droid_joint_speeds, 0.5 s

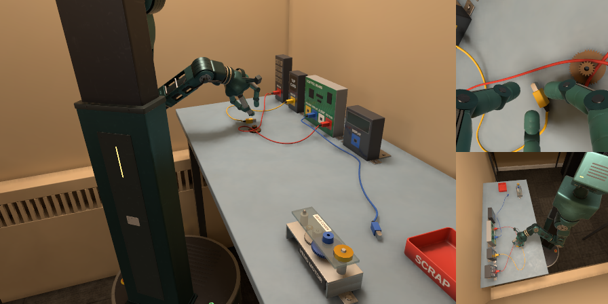R joints 82 -19 141 44 -67 143, 240 -270 64, 40 -30 -87, -65 57 -50, 32, tips 0 -24 152, 21 12 152, -21 12 152. Torso joints 677. Base. Camera -855 -624 461, 83 34 -44, 35 -93 -6

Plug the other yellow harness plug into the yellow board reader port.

[0.08, -0.43, -0.01, 0.40, 0.40, -0.58, 0.78, 0.000, 0.000, 0.000, 0.000, 0.000, 0.000, 0.000, 0.000, 0.000, 0.000, 0.000, 0.000, 0.000]
